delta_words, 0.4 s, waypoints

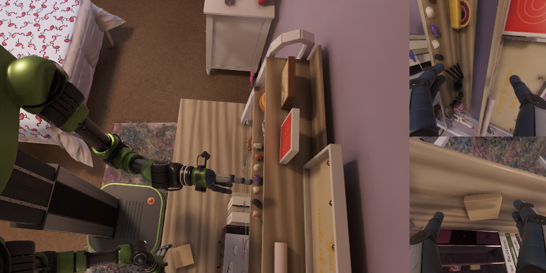R -154 1470 -62, 41 91 11, -24 0 97, 126, tips 0 -72 146, 12 71 147, -12 71 147. L 101 918 184, 93 35 -12, 35 -94 -4, 118, tips 0 68 146, 12 -67 147, -12 -67 146. Camera 1539, 0 94 35, 100 0 0

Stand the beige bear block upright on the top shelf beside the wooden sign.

R right 5 down 4 away 11 close 1i500499500m500500500 L right 0 close 1t500499499i500501500m500500500
